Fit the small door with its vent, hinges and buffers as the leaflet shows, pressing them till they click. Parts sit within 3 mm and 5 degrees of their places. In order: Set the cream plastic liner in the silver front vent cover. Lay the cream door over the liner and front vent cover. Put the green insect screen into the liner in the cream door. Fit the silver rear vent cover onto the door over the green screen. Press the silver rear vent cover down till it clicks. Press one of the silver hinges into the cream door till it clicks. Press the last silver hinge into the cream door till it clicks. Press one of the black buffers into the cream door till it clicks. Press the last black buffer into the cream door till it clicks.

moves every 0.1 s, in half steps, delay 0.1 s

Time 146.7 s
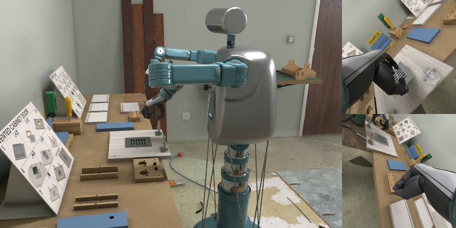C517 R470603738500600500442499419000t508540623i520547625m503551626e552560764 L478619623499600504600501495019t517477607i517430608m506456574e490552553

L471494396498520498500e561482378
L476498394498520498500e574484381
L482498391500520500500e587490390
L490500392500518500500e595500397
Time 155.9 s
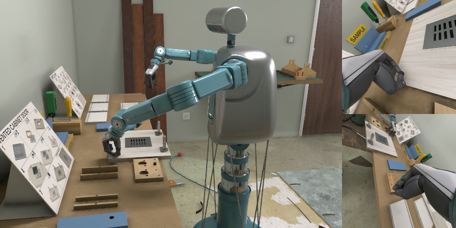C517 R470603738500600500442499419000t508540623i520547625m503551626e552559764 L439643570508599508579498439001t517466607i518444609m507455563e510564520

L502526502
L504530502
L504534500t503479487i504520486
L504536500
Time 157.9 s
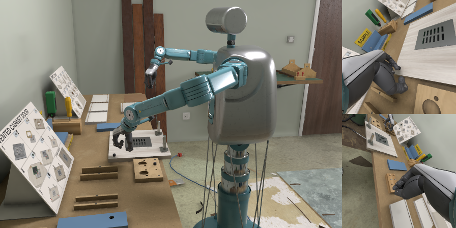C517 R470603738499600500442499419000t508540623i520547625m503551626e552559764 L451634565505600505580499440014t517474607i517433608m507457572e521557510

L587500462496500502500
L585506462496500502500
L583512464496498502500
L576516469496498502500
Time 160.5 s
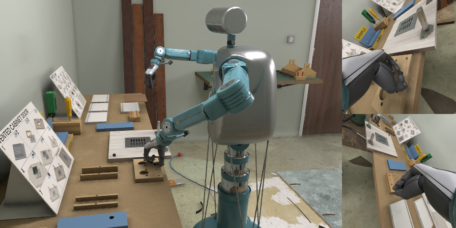C517 R470603738500600500442499419000t508540623i520547625m503551626e552559764 L484644551500600500581501441005t518468607i518439608m507457574e550558498

Lt500498500i500505500
Lt500497500i500505500
Lt500499499i500501499
Lt501497497i501503497m500500498
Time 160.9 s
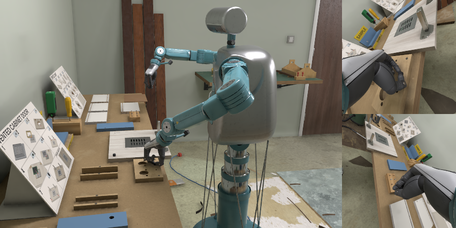C517 R470603738500600500442499419000t508540623i520547625m503551626e552559764 L484644551500600501581501441002t517467607i518443609m507457574e550558498

Lt501494496i501506496m500500497
Lm500500497
Lt500494498i501508497m500500497
L500496500m500500497
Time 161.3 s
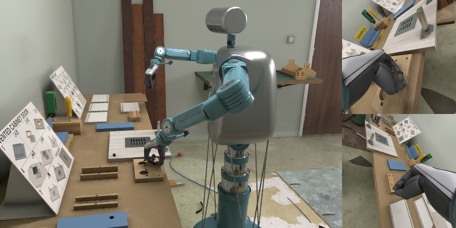C517 R470603738500600500442499419000t508540623i520547625m503551626e552559764 L484644551500600500581501441001t518466606i518443608m507457571e550558498

L500490500t500494497m500500497
L498478502i502507496m500500497
L497468506
L488462521m500500497
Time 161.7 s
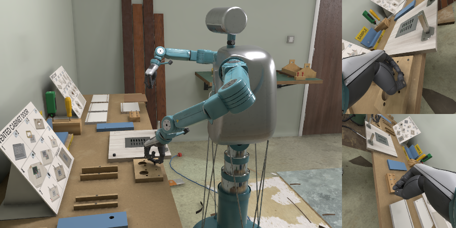C517 R470603738500600500442499419000t508540623i520547625m503551626e552559764 L484641552500600501581501441001t518466606i519444609m507457567e551557498

L476462540
L461468562m500500497
L453478577e416494522
L448486589
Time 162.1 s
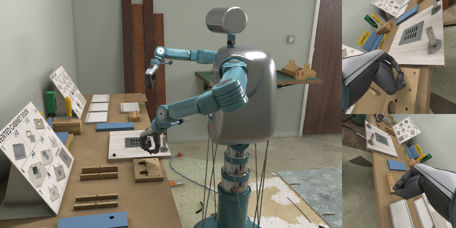C517 R470603738500600500442499419000t508540623i520547625m503551626e552559764 L478634561500600501581500441001t517466606i520444609m507457564e546557499

L442492594t501494497i500508495m500499499
L442498598500502500500
L442498598
L444498595
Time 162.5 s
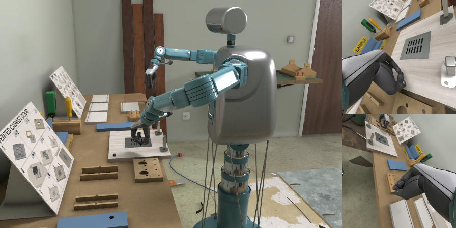C517 R470603738500600500442500419000t508540623i520547625m503551626e552559764 L466633581500600500580500440001t518466606i518444608m507456563e524557508

L444498593
L444500593e423502581
L444500595
L442500598500502502500
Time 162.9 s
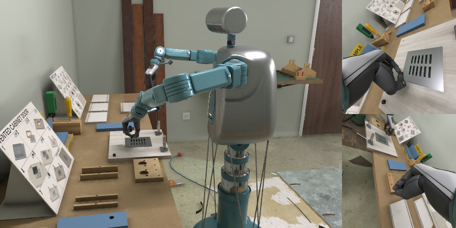C517 R470603738500600500442500419000t508540623i520547625m503551626e552559764 L454633601500600500580500440001t518466606i518444608m507456563e506558523

L442502598
L442502596
L444506591e461508600
L444508591
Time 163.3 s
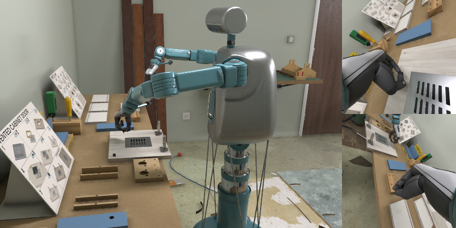C517 R470603738500600500442500419000t508540623i520547625m503551626e552559764 L442633621500600500580500439001t518466606i518444608m507456563e494560543

L446512587500502502500
L455520576
L465526557
L477524536
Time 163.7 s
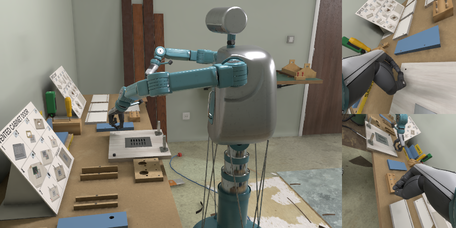C517 R470603738500600500442500419000t508540623i520547625m503551626e552559764 L431636638500600500579500439001t518466606i518444608m507456563e489563564

L486518519
L493510507
L498504500
hold
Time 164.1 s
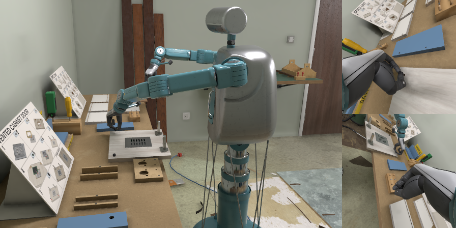C517 R470603738500600500442499419000t508540623i520547625m503551626e552559764 L429640642500600500579500439001t518466606i518444608m507456563e489567572

hold
hold
L498502500t501489494i503512491m500500501
L496504500502500502500t502482490i504518487
L496506502t502480488i504519485
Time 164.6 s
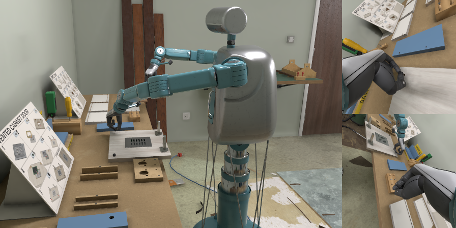C517 R470603738500600500442499419000t508540623i520547625m503551626e552559764 L428640642500600500579501439001t518466606i518444608m507456563e489567572

L496510500502500502500t502479488i505521485m500499499
L498512502
L500512500
L500508500
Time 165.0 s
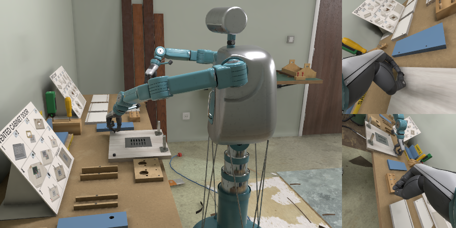C517 R470603738500600500442499419000t508540623i520547625m503551626e552559764 L428642642499600502579502439001t517466607i518444609m507455563e490569573

L500506500
hold
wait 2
L500502500
L500506500
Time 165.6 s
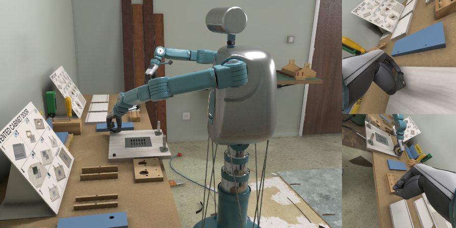C517 R470603738500600500442499419000t508540623i520547625m503551626e552559764 L428643642498600502579502439001t517466607i518444609m507455563e490570573

L500512500
L500518500
L500524498
L500530498
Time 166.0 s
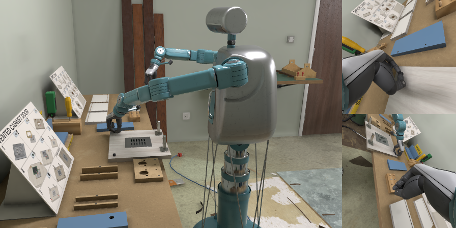C517 R470602738499600500442499419000t508540623i520547625m503551626e552559764 L428644642498600502579503439002t517466606i518444609m507455563e490571574

L500530498
L500532498
hold
hold
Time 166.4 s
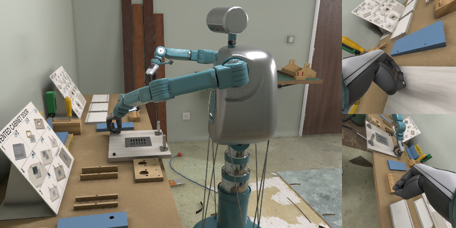C517 R471602738499600500442499419000t508540623i520547625m503551626e552559764 L428644642498600503579504439002t517466606i518444608m507455563e490571574

L502524498e500502504
L502514498
L502506498
L502498500
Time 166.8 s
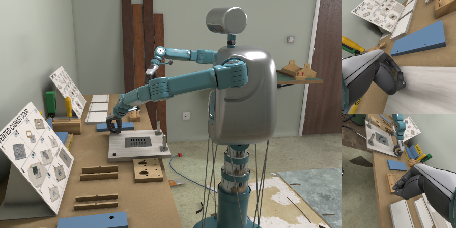C517 R470603738500600500442499419000t508540623i520547625m503551626e552560764 L428644642498600502579503439002t517466606i518444609m507455563e490570574

L504498500500502500500
L504502502t503479487i505520485
L504502502500502500500
hold
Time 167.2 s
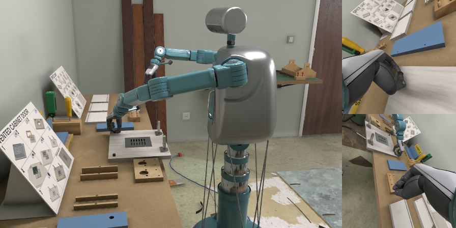C517 R470603738500600500442499419000t508540623i520547625m503551626e552560764 L428644643498600502579503438001t517466607i518444609m507455563e490570573

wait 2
Lt501489494i502511493
Lt500501500i500501500
Li500499500
L502502500t500502500i500498500
Lt500503500i500498500
L500500500t500504501i500498500
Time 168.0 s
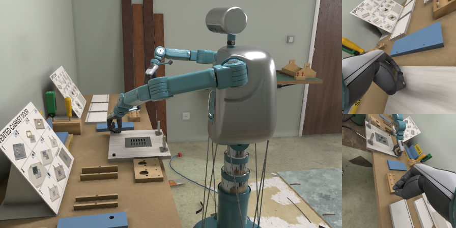C517 R470603738500600500442499419000t508540623i520547625m503551626e552559764 L428644643498600502578502438004t517467607i518441609m507455563e490570573

Lt500508500i499490499m500501504
Lt499512501i498484498m500502507
Lt499515503i498483498m500502507
Lt498511503i498488501m499500506
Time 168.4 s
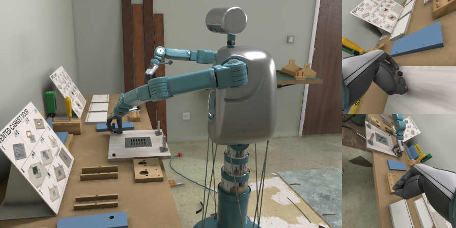C517 R470603738500600500442499419000t508540623i520547625m503551626e552559764 L429644643498600502578502438020t516478607i517429608m507456568e490570573

Lt499505500i499495501m499500505
Lt499502499
Lm500500502
L500496500t500501499
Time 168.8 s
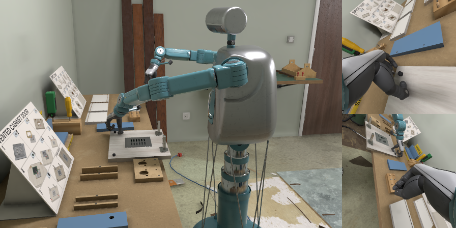C517 R470603738500600500442499419000t508540623i520547625m503551626e552559764 L428644643498600502578502438031t515485608i516421609m506457574e490570573

L502486500
L502472500t501500500
L506454501
L512434503
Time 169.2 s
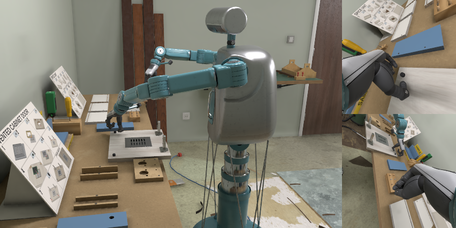C517 R470603738500600500442499419000t508540623i520547625m503551626e552559764 L429640643498600502578503438032t516486608i516421609m506457574e489568572

L516418503e494444476
L522408502
L522410502
L522420504
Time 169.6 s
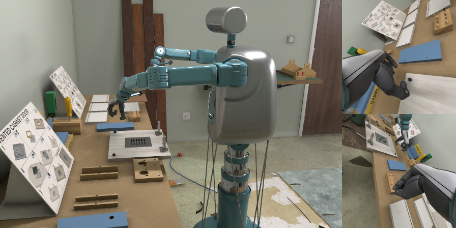C517 R470603738499600500442499419000t508540623i520547625m503551626e552559764 L433622643498600502578503438032t516486608i516421609m506457574e488557567

L516438505
L512460503
L506478501
hold
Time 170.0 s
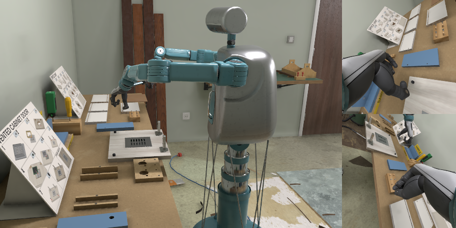C517 R470603738500600500442499419000t508540623i520547625m503551626e552559764 L436611644498600502578503438032t516486608i516421609m506457574e489550564

L500498500
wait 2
Rt500499500i501503501m500500499
Rt499488501i501514502m499511501
Rt499476501i501525502m500520500
Rt501475501i500526501m501525500
